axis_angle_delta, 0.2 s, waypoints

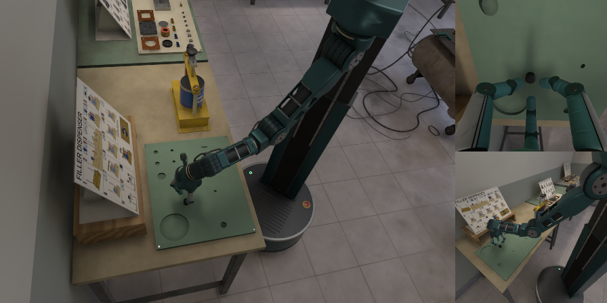R 548 -255 842, 0 0 -100, -30 95 0, 34, tips 0 -25 152, 22 13 152, -22 13 153. Base. Camera 1084 73 1974, -56 -22 -80, -51 85 13

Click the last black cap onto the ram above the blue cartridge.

position: 0.2 0.2 -1.2; rotation: -0.28 -0.96 -0.08 0.3; gripper: 3.3; thumb: 0.0 0.0 0.0; index: 0.1 0.0 0.1; middle: 0.0 0.0 0.0
base: 0.0 0.0 0.0
